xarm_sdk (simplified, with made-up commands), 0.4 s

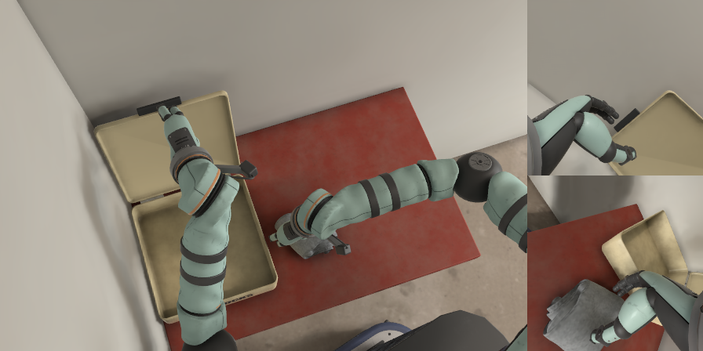R 476 53 860, 13 -43 -89, 21 89 -40, 67, tips 13 -1 104, 18 79 105, 4 78 105. L 672 194 1163, 42 -3 -91, -91 6 -42, 51, tips 13 -7 104, 18 -71 105, 4 -71 106. Base. Camera 246 300 2106, 28 -19 -94, -53 -85 1
right.set_servo_cartesian([476.5, 52.8, 860.5, -156.1, 12.1, 172.1])
right.set_gripper_position(708)
right.move_thumb(12.6, -1.1, 104.3)
right.move_index(17.8, 78.9, 105.0)
right.move_middle(3.6, 78.4, 105.2)
left.set_servo_cartesian([671.6, 194.5, 1163.4, -155.1, 0.0, -93.6])
left.set_gripper_position(542)
left.move_thumb(12.6, -7.2, 104.3)
left.move_index(17.8, -71.3, 105.4)
left.move_middle(3.8, -71.1, 105.6)
base.move(0.0, 0.0, 0.0)

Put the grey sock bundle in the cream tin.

right.set_servo_cartesian([475.3, 42.9, 883.3, -166.6, 7.2, 171.9])
right.set_gripper_position(701)
right.move_thumb(12.7, -0.5, 104.3)
right.move_index(17.7, 79.4, 105.0)
right.move_middle(3.7, 79.2, 105.0)
left.set_servo_cartesian([671.6, 194.6, 1163.3, -155.1, 0.1, -93.6])
left.set_gripper_position(546)
left.move_thumb(12.7, -6.9, 104.3)
left.move_index(17.8, -71.5, 105.4)
left.move_middle(3.8, -71.3, 105.6)
